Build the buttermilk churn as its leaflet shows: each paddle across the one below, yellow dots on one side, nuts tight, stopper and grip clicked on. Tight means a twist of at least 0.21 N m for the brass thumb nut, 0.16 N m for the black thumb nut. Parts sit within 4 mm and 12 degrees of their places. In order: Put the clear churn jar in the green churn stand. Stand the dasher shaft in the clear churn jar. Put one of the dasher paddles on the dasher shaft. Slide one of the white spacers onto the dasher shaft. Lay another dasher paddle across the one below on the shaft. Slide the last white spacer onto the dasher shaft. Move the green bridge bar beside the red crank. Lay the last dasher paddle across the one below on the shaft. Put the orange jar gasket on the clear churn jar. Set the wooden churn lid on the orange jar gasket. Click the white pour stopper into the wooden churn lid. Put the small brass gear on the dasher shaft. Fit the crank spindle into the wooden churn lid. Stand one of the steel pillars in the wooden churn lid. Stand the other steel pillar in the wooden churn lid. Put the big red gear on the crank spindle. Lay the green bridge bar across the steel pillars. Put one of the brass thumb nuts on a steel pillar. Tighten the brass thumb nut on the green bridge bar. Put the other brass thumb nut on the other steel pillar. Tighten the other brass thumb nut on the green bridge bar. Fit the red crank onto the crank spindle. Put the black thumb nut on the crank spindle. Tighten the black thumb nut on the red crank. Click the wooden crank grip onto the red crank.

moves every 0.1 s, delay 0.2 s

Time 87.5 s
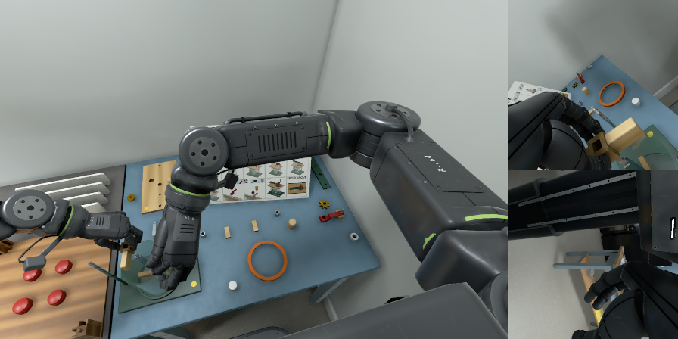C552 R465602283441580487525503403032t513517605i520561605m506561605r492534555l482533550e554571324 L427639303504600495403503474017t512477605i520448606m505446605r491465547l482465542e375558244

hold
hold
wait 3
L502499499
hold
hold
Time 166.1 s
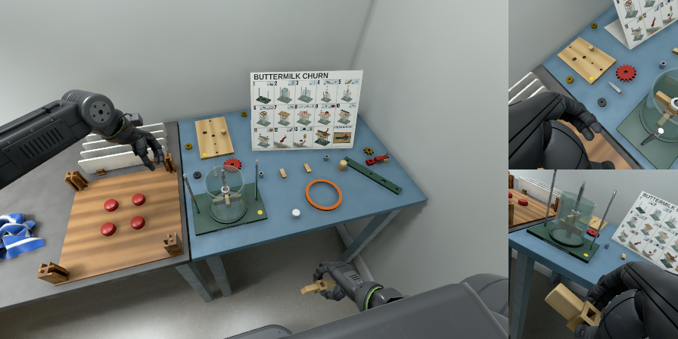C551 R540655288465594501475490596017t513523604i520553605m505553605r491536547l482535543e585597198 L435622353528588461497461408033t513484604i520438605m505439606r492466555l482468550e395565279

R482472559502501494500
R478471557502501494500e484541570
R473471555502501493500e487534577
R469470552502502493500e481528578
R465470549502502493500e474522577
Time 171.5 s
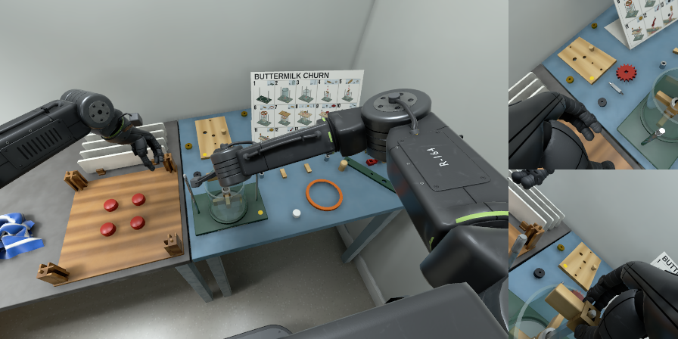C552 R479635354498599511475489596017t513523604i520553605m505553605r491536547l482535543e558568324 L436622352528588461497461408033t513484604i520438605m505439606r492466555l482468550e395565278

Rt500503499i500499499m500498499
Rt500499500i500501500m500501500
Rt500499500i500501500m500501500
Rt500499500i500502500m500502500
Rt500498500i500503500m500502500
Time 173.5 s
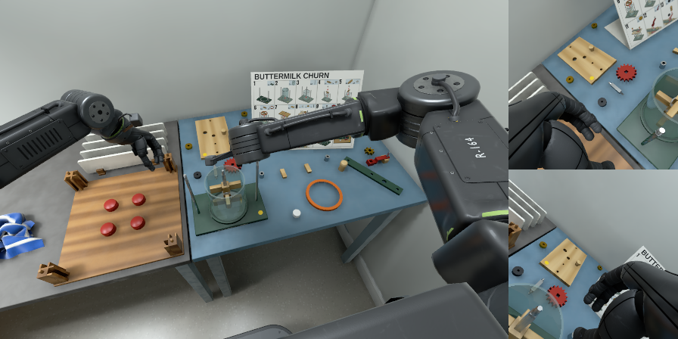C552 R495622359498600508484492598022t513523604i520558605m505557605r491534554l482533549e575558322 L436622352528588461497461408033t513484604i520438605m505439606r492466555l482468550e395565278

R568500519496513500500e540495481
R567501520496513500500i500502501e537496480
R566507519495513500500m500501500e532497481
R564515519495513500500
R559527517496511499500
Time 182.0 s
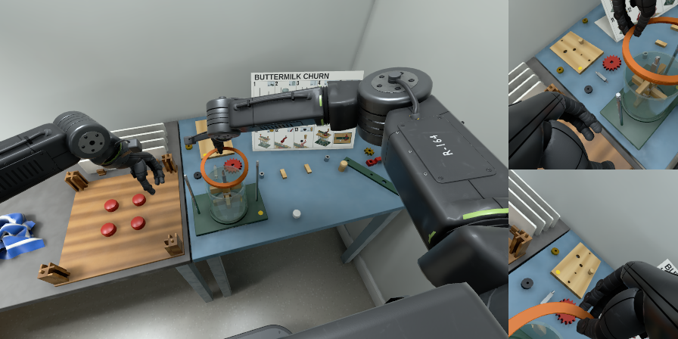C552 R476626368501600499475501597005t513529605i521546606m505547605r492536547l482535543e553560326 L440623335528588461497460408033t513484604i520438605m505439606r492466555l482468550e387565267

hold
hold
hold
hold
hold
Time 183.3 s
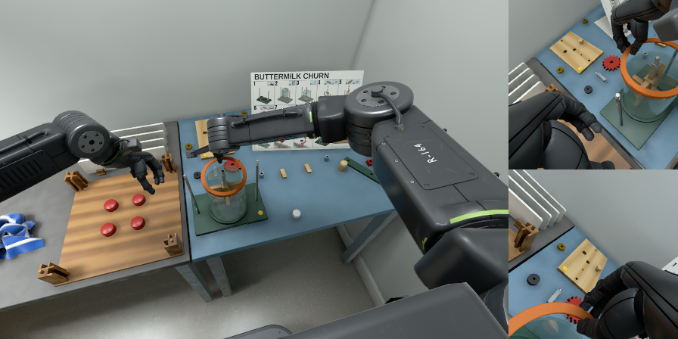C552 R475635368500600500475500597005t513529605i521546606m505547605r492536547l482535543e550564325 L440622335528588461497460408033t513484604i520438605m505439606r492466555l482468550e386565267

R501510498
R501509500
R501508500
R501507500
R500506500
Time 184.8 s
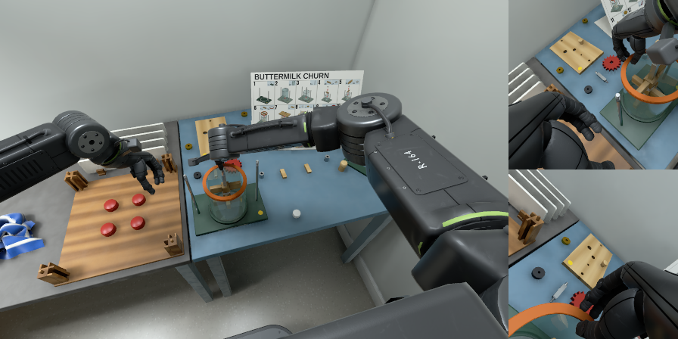C552 R475642368501600499475501597011t512526605i520549606m505550606r492536547l482535543e548568325 L440622335528588461497460408033t513484604i520438605m505439606r492466555l482468550e386565267

Rr500499506l501497504
Rl501499504
Rt500500499l500500503
Rr500500502l500500502
R501488499
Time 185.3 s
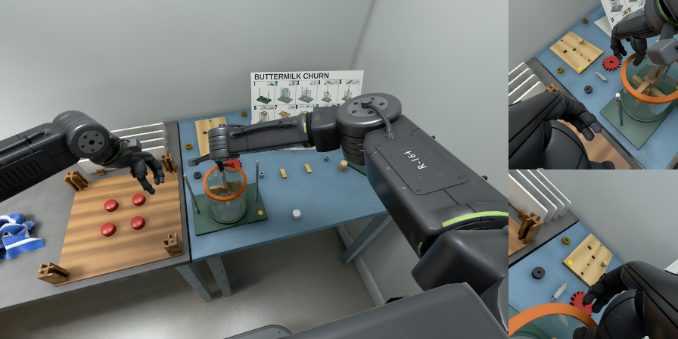C552 R475642368501600499475501597026t512520605i520558606m505558606r492534554l482533548e548568325 L440622335528588461497460408033t513484604i520438605m505439606r492466555l482468550e386565267

R501468499l500500501
R504452496501498501500e513473505
R509447490502496502500e523470504
R519461478505493503500e535477501
R531482465509489505500e549490496 L502499499
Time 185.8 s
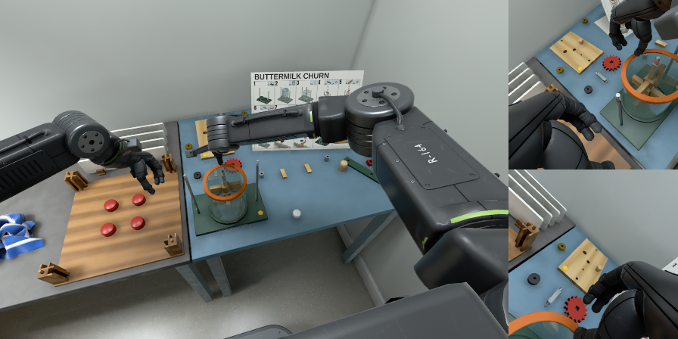C552 R476630367500600500473500596025t512520604i520559606m505558606r492534555l482533550e553561326 L440622335528588461497460408033t513484604i520438605m505439606r492466555l482468550e386565267

R540501454512485506500
R546512447513482508500
R547516444513482508500
R547516444513482508500e566522469
R546516444513482508500e564520463
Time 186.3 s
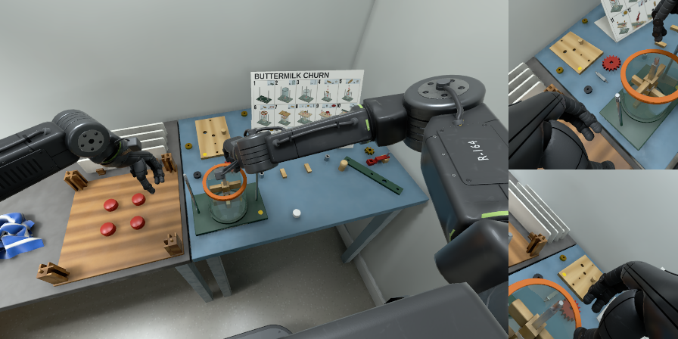C552 R491627350490598516455481588025t512520604i520559606m505558606r492534555l482533550e577562321 L440622335528588461497460408033t513484604i520438605m505439606r492466555l482468550e386565267

R545516445513482508500e562517458
R541515449511483508500
R534513457509486506500
R525509469507490504500
R514506482504494502500
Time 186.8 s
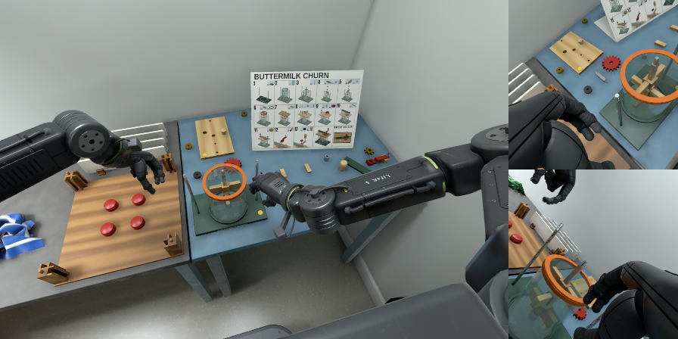C551 R507633330474592529440461570025t512520604i520559606m505558606r492534555l482533550e601569305 L440622335528588461497460408033t513484604i520438605m505439606r492466555l482468550e386565268

hold
hold
hold
hold
hold
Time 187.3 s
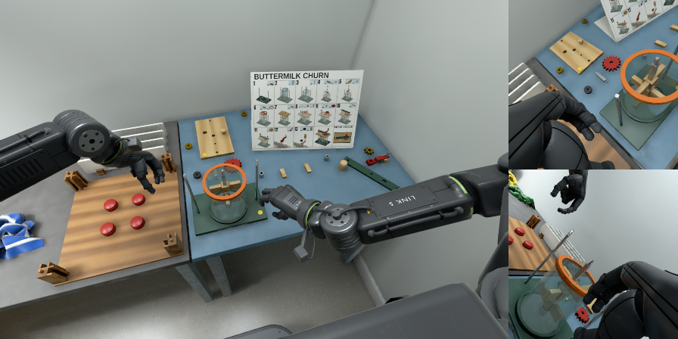C551 R511634326471591531437458565025t512520604i520559606m505558606r492534555l482533550e606570300 L440622335528588461497460408033t513484604i520438605m505439606r492466555l482468550e386565268

hold
R499500498
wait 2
R499499499
hold
R500499499
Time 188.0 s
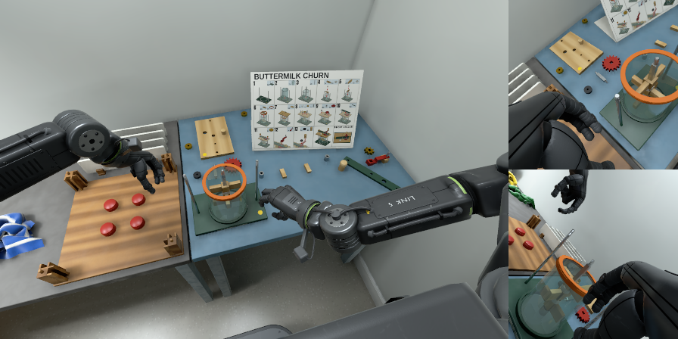C551 R510634325471591531437458565025t512520604i520559606m505558606r492534555l482533550e605570300 L440622335528588461497460408033t513484604i520438605m505439606r492466555l482468550e386565268

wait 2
Re504508492
Re507518483
Re511525475
Re510527473
Re508527472
Re506527472
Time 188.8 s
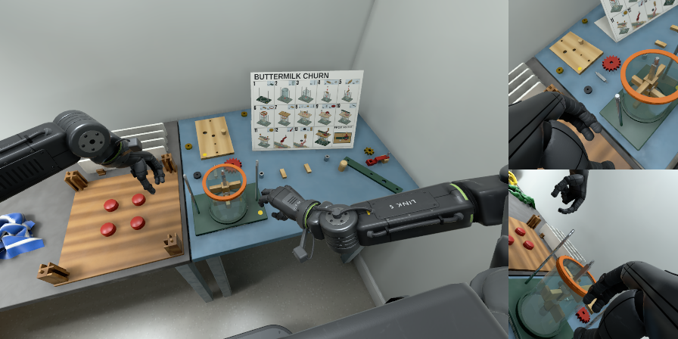C551 R510635325471591530437458565025t512520604i520559606m505558606r492534555l482533550e608577293 L440622335528588461497460408033t513484604i520438605m505439606r492466555l482468550e386565268

Re504528471
Re502529470
R500499499e500530468
Re497531467
Re494532464
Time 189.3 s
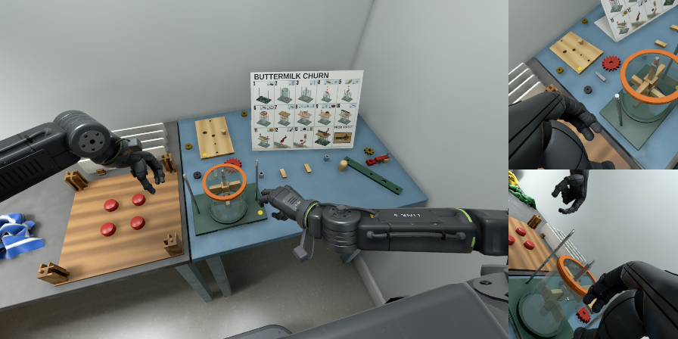C551 R510635325471591530436458565025t512520604i520559606m505558606r492534555l482533550e610588281 L440622335528588461497460408033t513484604i520438605m505439606r492466555l482468550e386565268

Re491534462
Re487535459
Re482537458
Re476537456
Re470537455
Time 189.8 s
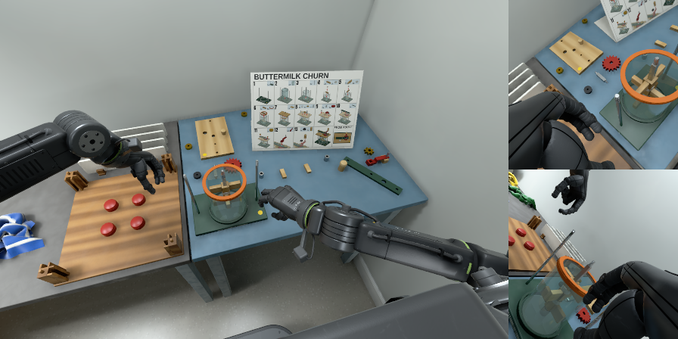C551 R510635325471591530437458565025t512520604i520559606m505558606r492534555l482533550e606602266 L440622336528588461497460408033t513484604i520438605m505439606r492466555l482468550e386565268

Re466535456
Re473525468
hold
hold
R501500499500500500500
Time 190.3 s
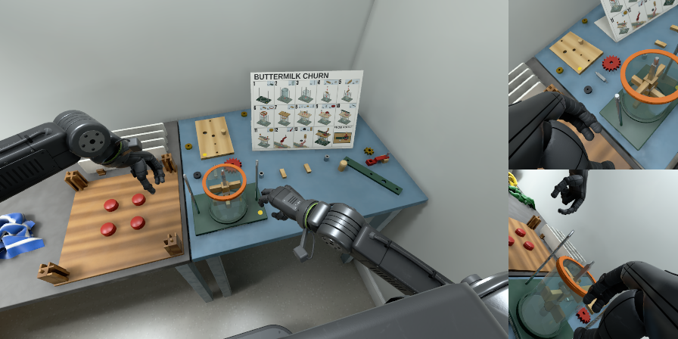C551 R510635326471591530437458565025t512520604i520559606m505558606r492534555l482533550e596614251 L440622336528588461497460408033t513484604i520438605m505439606r492466555l482468550e386565268

hold
hold
Re497502499
Re487509490
Re475516480
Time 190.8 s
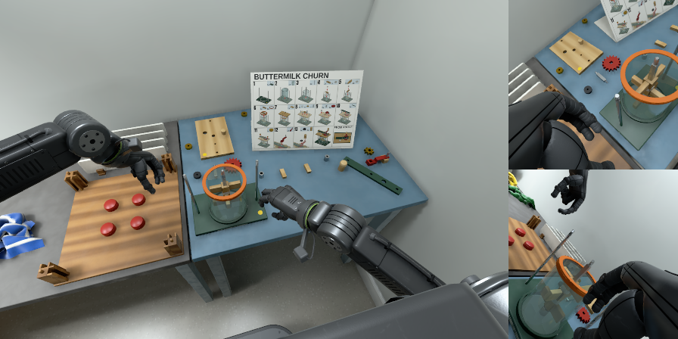C551 R510635325471591530437458565025t512520604i520559606m505558606r492534555l482533550e595614250 L440622336528588461497460408033t513484604i520438605m505439606r492466555l482468550e386565268

Re464520473
Re457521471
Re452519471
R500500499e454516475
Re468510484
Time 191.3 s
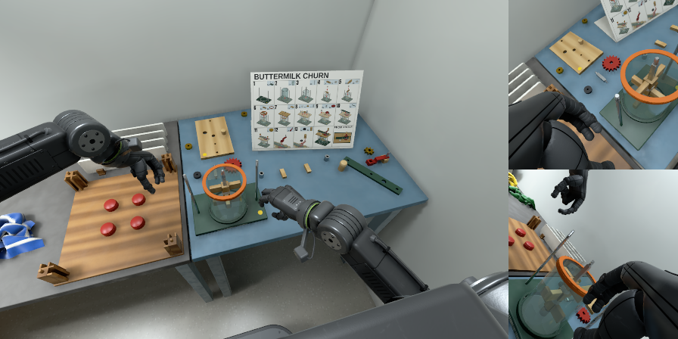C551 R510635326470591530437458565025t512520604i520559606m505558606r492534555l482533550e582621240 L440622336528588461497460408033t513484604i520438605m505439606r492466555l482468550e386565268

hold
hold
hold
L500499499501502500500
L495499497505510500500
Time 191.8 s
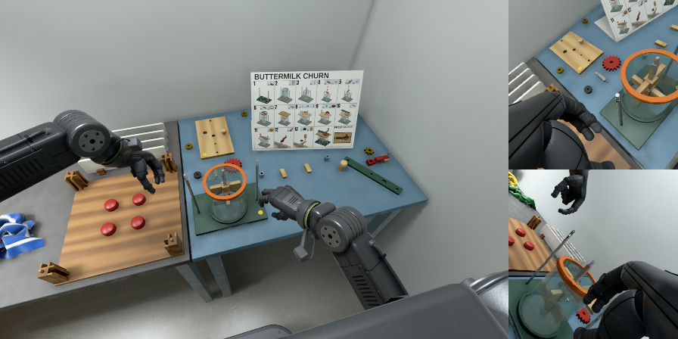C551 R510635326471591530437458565025t512520604i520559606m505558606r492534555l482533550e574624236 L440622336528588461497460408033t513484604i520438605m505439606r492466555l482468550e386565268

L490499495510519501500
L486499493513527501500e490498485
L484499492514530501500
L484499492514530501500
L484499493515530501500
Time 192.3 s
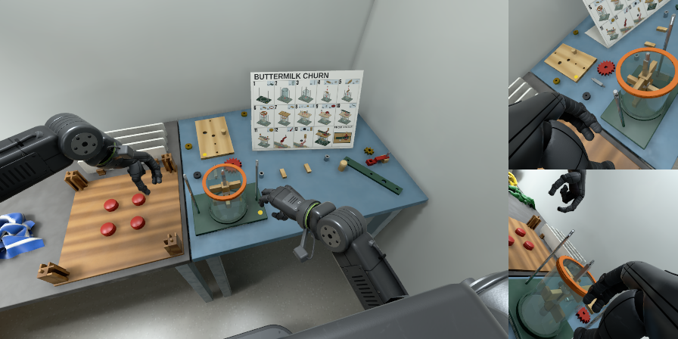C551 R510635326471591530437458565025t512520604i520559606m505558606r492534555l482533550e574624236 L437622335519592466477470407033t513484604i520438605m505439606r492466555l482468550e383565264

L484499493515530501500
L483499493515531502500
L483499492515531502500
L483499492515531502500
L483499492515531501500
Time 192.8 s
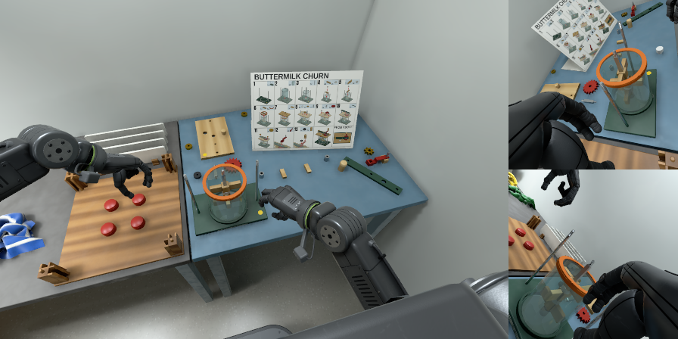C551 R510635326471591530437458565025t512520604i520559606m505558606r492534555l482533550e574624236 L429622332505598481439488422033t513484604i520438605m505439606r492466555l482468550e380566256

L484499493514529501500
L489499495510521501500
hold
hold
hold
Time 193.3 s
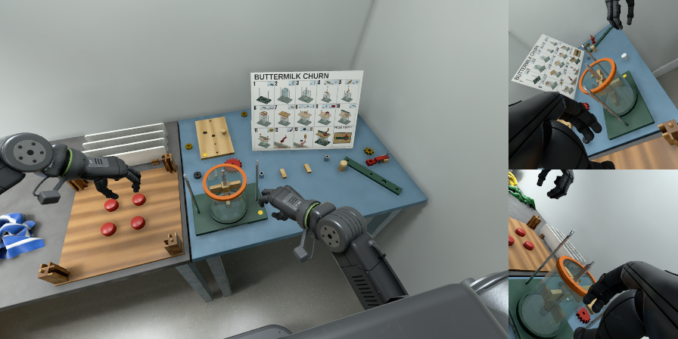C551 R511635326471591530437458565025t512520604i520559606m505558606r492534555l482533550e574624236 L422622331500600500413500450033t513484604i520438605m505439606r492466555l482468550e378568252

hold
hold
B500497500
B500488500
B500476500
B500463500
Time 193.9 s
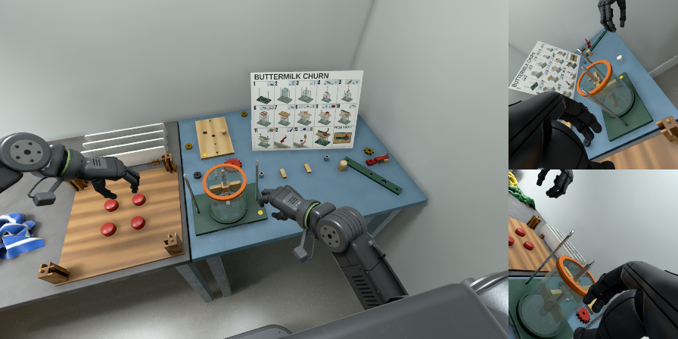C551 R511635326471591530437458565025t512520604i520559606m505558606r492534555l482533550e575624236 L422622331500600500413500452033t513484604i520438605m505439606r492466555l482468550e379568252

B500452500
B500443501
L502499499 B500437501
B500434501
B501434500
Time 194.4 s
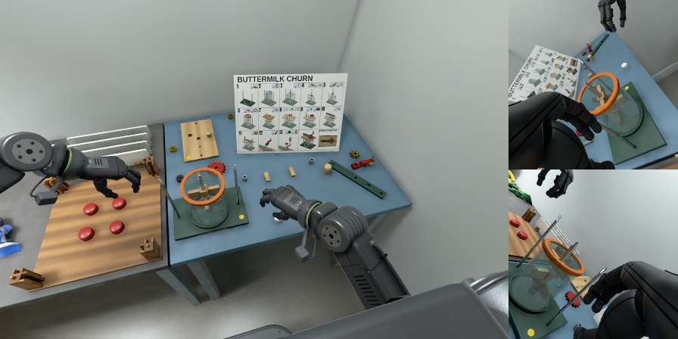C551 R511635326471591530437458565025t512520604i520559606m505558606r492534555l482533550e578624237 L423622331500600500412500452033t513484604i520438605m505439606r492466555l482468550e382568253

B501437500
B500443500
B500451500
B500462500
B500474500
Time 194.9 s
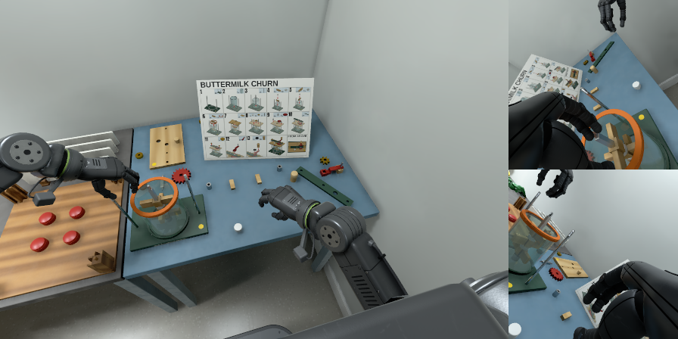C552 R510635325470591530437458565025t512520604i520559606m505558606r492534555l482533550e575624236 L422622330499600500413499451033t513484604i520438605m505439606r492466555l482468550e379568252

B500487500
B503497500
B509501500
B518501500
B527500500
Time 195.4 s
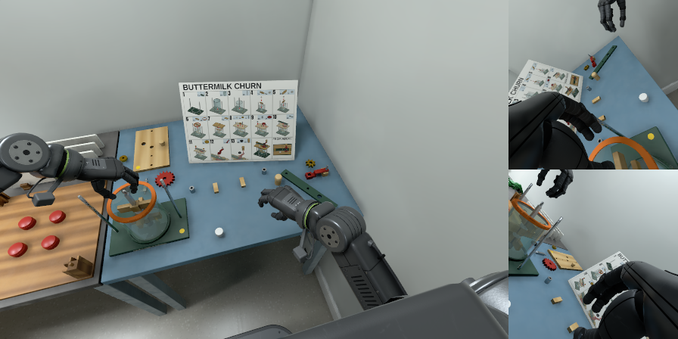C551 R510635326470591530437458565025t512520604i520559606m505558606r492534555l482533550e573624237 L421622331499600500413500451033t513484604i520438605m505439606r492466555l482468550e377568253

B534500500
B541500500
B547500500
B552500500
B556500500
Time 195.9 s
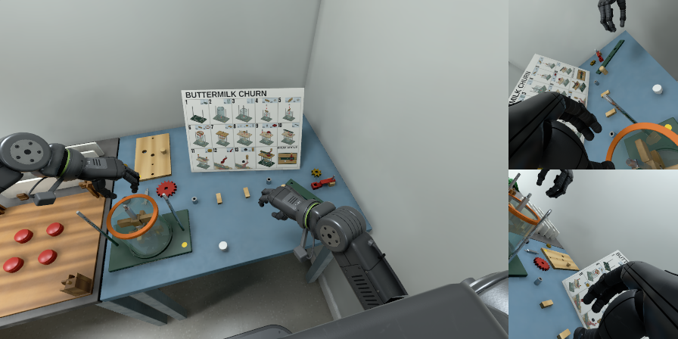C551 R510635326471591530437458565025t512520604i520559606m505558606r492534555l482533550e573624239 L422622331499600500413500452033t513484604i520438605m505439606r492466555l482468550e377568255

B560500500
B563500499
B563500499
B563500500
B561500500
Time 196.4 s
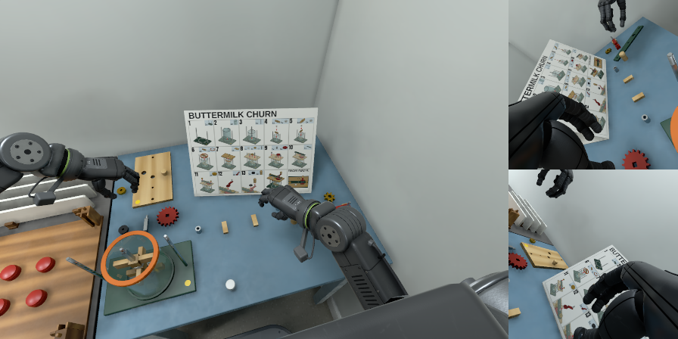C551 R510635326471591530437458565025t512520604i520559606m505558606r492534555l482533550e573624239 L422622331500600500413500452033t513484604i520438605m505439606r492466555l482468550e377568255

B559500500
B555500499
B550500500
B544500500
R501499498 B538500500
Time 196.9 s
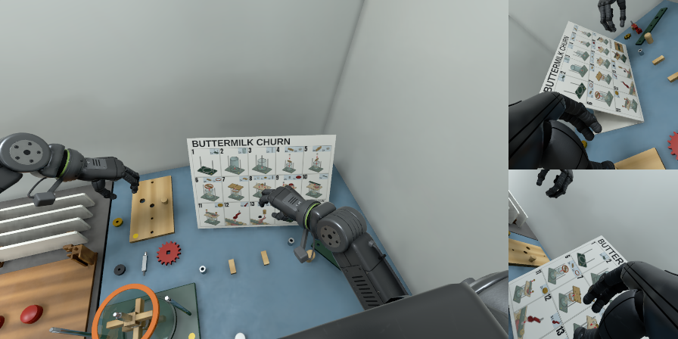C552 R511635325471591530437458565025t512520604i520559606m505558606r492534555l482533550e574624237 L422622330500600500413500452033t513484604i520438605m505439606r492466555l482468550e378568254

B531500500
B523500500
B514500500
hold
hold
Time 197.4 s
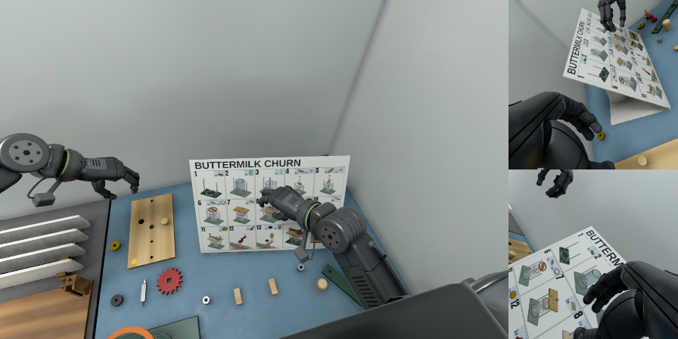C552 R511635325471591530437458565025t512520604i520559606m505558606r492534555l482533550e575623235 L422622330500600500413500452033t513484604i520438605m505439606r492466555l482468550e378568251

hold
L504520502t500501500i500498500m500498500 B500500500
L507541506
L510559508
L511562507
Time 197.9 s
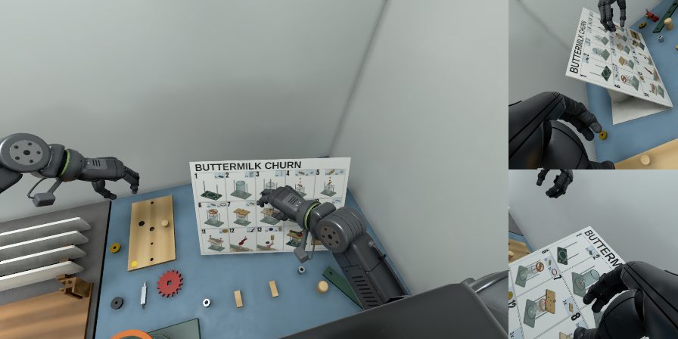C551 R510635326471591530437458565025t512520604i520559606m505558606r492534555l482533550e574624237 L422625331500600500413500452034t513484604i520437605m505438606r492466555l482468550e379570254

L511562506
L511561505t500501500e520529516
L511561506e523529516
L511559506e525529516
L509551505e524527513
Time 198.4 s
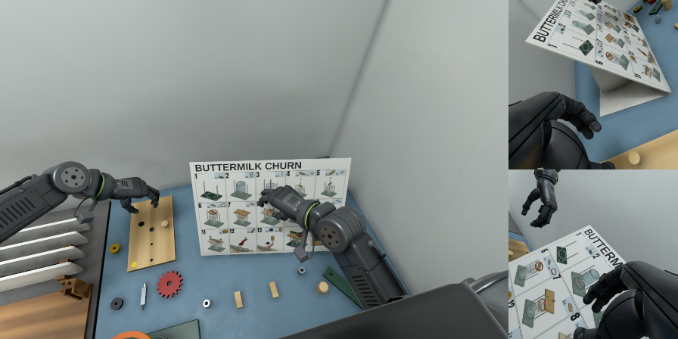C551 R510635326471591530437458565025t512520604i520559606m505558606r492534555l482533550e574624236 L427651334500600500412500452036t513485604i520436605m505437606r492466555l482468550e387583259

L507539504e520522510
L504524501e513513506
L503511500
hold
hold
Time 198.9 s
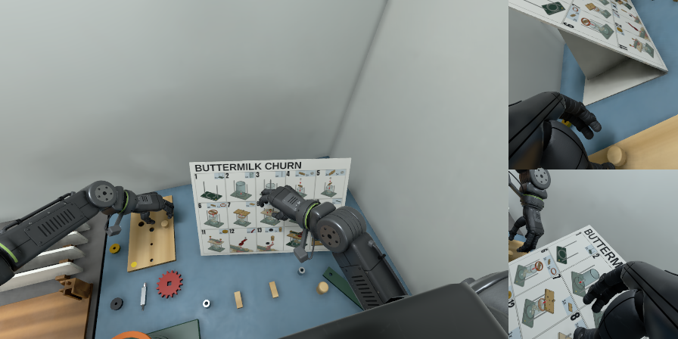C551 R510635326471591530437458565025t512520604i520559606m505558606r492534555l482533550e574624236 L429669336500600500413500452036t513485604i520436605m505437606r492466555l482468550e394591263

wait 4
L500499500
hold
L500499500
hold
hold
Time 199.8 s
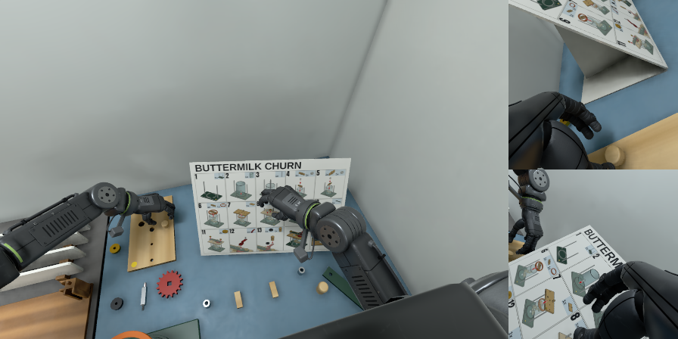C551 R510635326471591530437458565025t512520604i520559606m505558606r492534555l482533550e574624236 L429669336499600500413500451036t513485604i520436605m505437606r492466555l482468550e395591263

L500507500500499499500
L500514500
L500520500
L501520500
L501518500
L501516499t500497500i500503500m500504499
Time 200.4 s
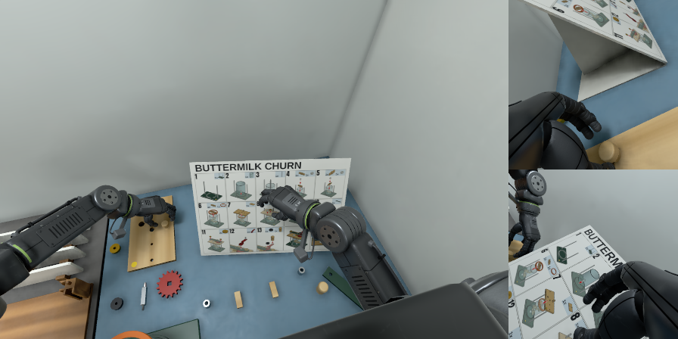C551 R510635326471591530437458565025t512520604i520559606m505558606r492534555l482533550e574624236 L429675337501600500413501451036t513485604i520436605m505437606r492466555l482468550e398594264

L501511499t500495500i500505500m500506499
Lm500505500
Lt500496500i500505500m500504500
Lt500497500i500505500m500504500
Lt500497500i500505500m500505500
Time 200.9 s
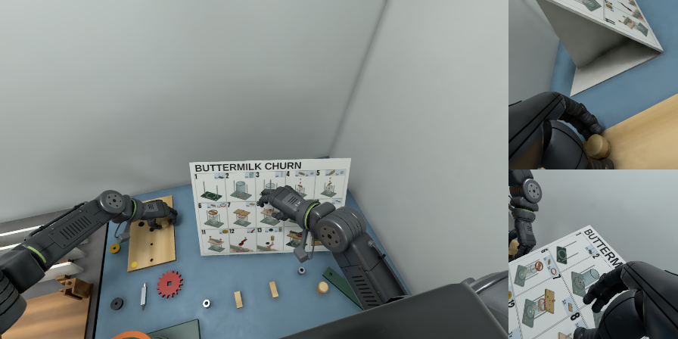C551 R510635326471591530437458565025t512520604i520559606m505558606r492534555l482533550e574624236 L429680337500600500413500451026t513480604i520441605m505442605r492466555l482468550e401597265

Lt500497500i500505500m500505500
Lt500496500i500505500m500505500
Li500505500m500505500
Lt500501500i500505500m500505500
Li500501500m500503500
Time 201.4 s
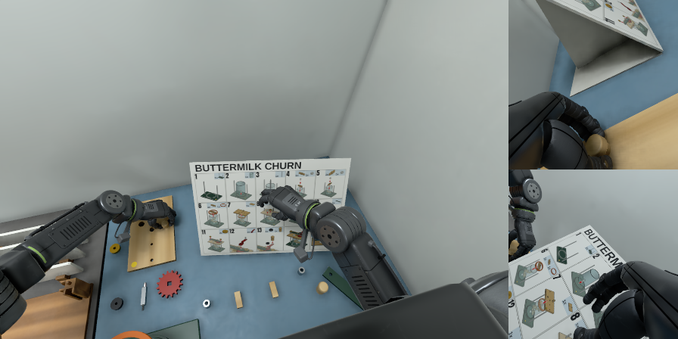C551 R510635326471591530437458565025t512520604i520559606m505558606r492534555l482533550e574624236 L429680337500600500413500451016t513477605i520448606m505449605r492466555l482468550e401597265

Lt500494499i500503499m500502499
Lt501486497i499504498m500503498r500500498l500499498
Lt501482495i499507497m499505497l501500498
L500498499r500500498
L500493499i498509497m499507497r500500498l501500498
L501487499r500500498
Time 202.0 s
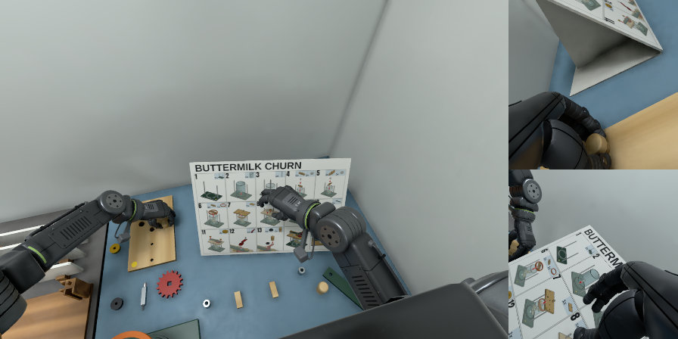C551 R510635326471591530437458565025t512520604i520559606m505558606r492534555l482533550e574624236 L429680336500600500413500451011t513474604i520450605m505451605r492466553l483467548e401597265

L501479499r500500498l500500498
L500475499r500500498l500500498
L500478499
Lm500505498r499500498l500500498
hold
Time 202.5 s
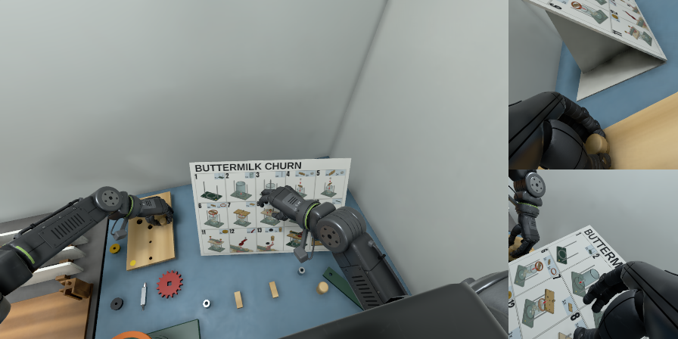C551 R510635326471591530437458565025t512520604i520559606m505558606r492534555l482533550e574624236 L429673336500600500413501451011t513475604i520450605m505452605r492466550l483467545e397593263

Lr500500498l500499499
hold
hold
L501478500e490487500
L501457499r500499499l500499499e480475497
L500440499
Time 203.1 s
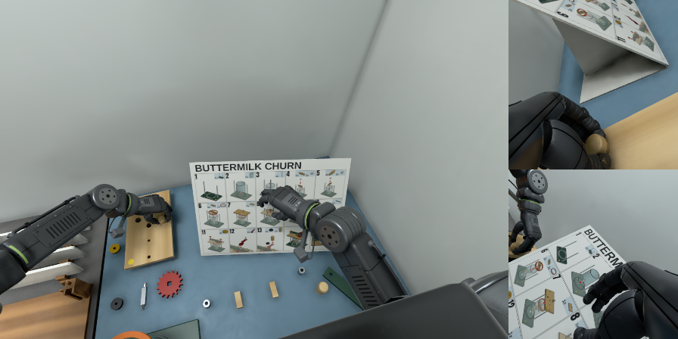C551 R510635326471591530437458565025t512520604i520559606m505558606r492534555l482533550e574624236 L429671336501600500413501451011t513475604i520450605m505452605r492466548l482466544e396592263

L500436498
L500435499
L501435499r499499499l500499500
L501435499e486470497
L501435499e487470496
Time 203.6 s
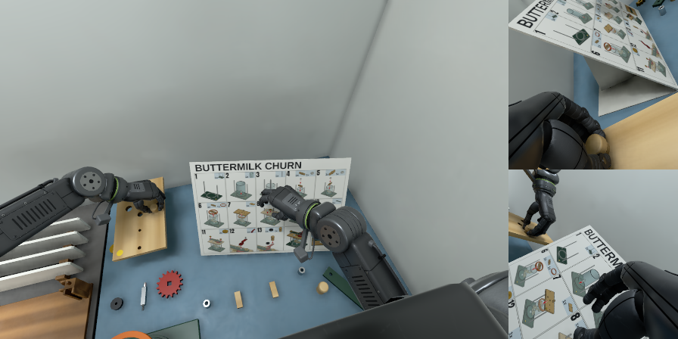C551 R510635326471591530437458565025t512520604i520559606m505558606r492534555l482533550e574624236 L429650336500600501413501451011t513475604i519450605m505452605r492465547l482465543e387581261

L501437499e490472499
L500439499e492475499
L501448499e494479499
L500458499
L501473499
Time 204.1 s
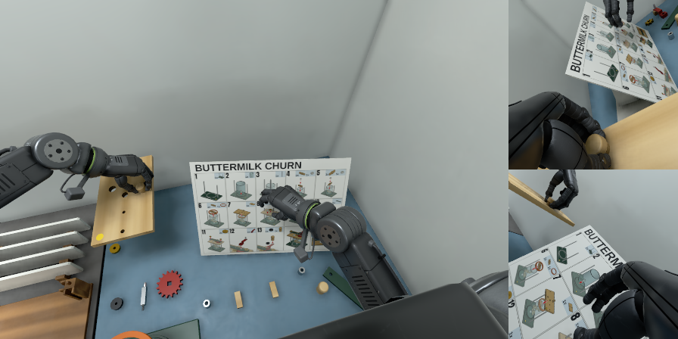C551 R510635326471591530437458565025t512520604i520559606m505558606r492534555l482533550e574624236 L429622336501600501413501451011t513475604i519450605m505452605r491464547l482465543e381568259

hold
hold
hold
hold
B498500500
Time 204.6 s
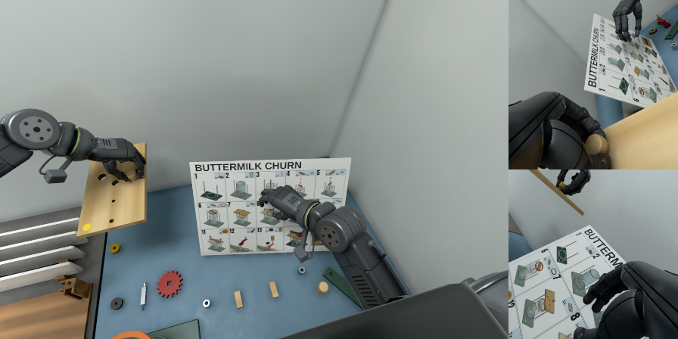C551 R510635326471591530437458565025t512520604i520559606m505558606r492534555l482533550e574624236 L429614336501600500413501451011t513475604i519450605m505452605r491464547l482465543e381565259

L501499499500500501500 B490500500
B477500500
B464501500
B454501500
B445501500
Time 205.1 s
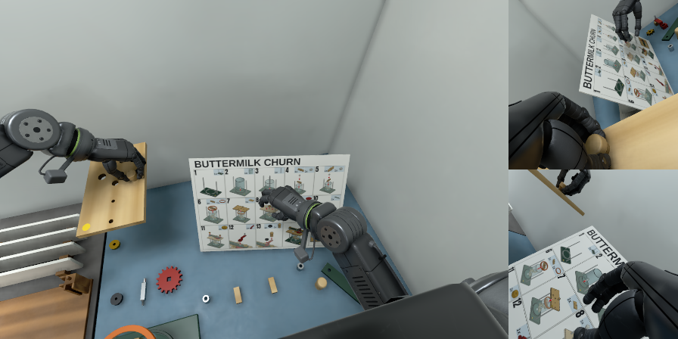C552 R511635324471591530437458565025t512520604i520559606m505558606r492534555l482533550e575623232 L430614335501600500413500451011t512475604i519450605m505452605r491464547l482465543e381565256

B438501500
B433501500
L501499500 B431501501
B431501501
B434501500
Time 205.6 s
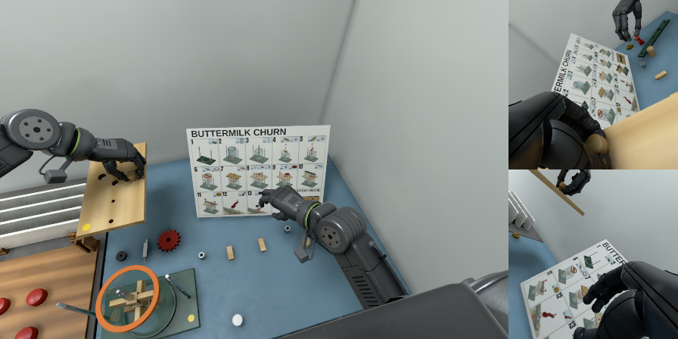C552 R511635325471591530437458565025t512520604i520559606m505558606r492534555l482533550e574624235 L430614336501600500413500451011t512475604i519450605m505452605r491464547l482465543e381565258

B439501500
B446501500
B455501500
B466500500
B479500500
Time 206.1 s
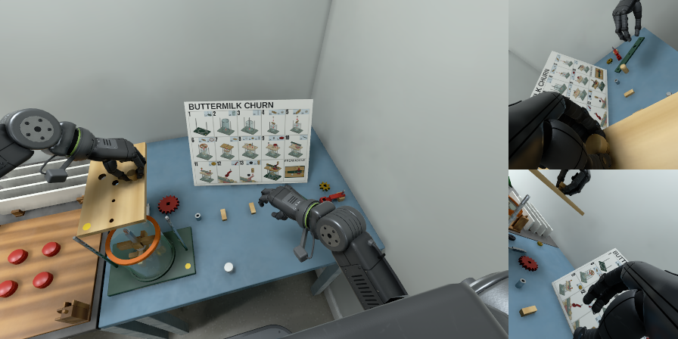C551 R510635326471591531437458565025t512520604i520559606m505558606r492534555l482533550e574624237 L429614337500600500413501451011t513475604i519450605m505452605r491464547l482465543e381566260

B491500500
hold
hold
hold
hold
